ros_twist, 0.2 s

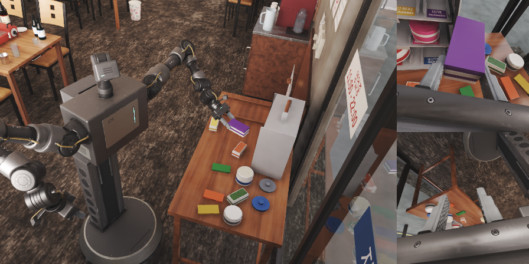R 301 -410 390, 0 44 -90, -100 1 0, 46. L 444 516 286, 88 -6 -47, -7 -100 0, 54. Base. Camera 1003 -757 1411, -39 64 -66, 82 57 7

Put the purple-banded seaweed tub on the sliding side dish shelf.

right_twist: {linear: {x: 0.000, y: 0.000, z: 0.000}, angular: {x: 0.00, y: 0.00, z: 0.00}}
right_gripper: {position: 0.046}
left_twist: {linear: {x: 0.078, y: 0.099, z: -0.032}, angular: {x: 0.00, y: 0.00, z: 0.73}}
left_gripper: {position: 0.044}
cmd_vel: {linear: {x: 0.000, y: 0.000}, angular: {z: 0.00}}
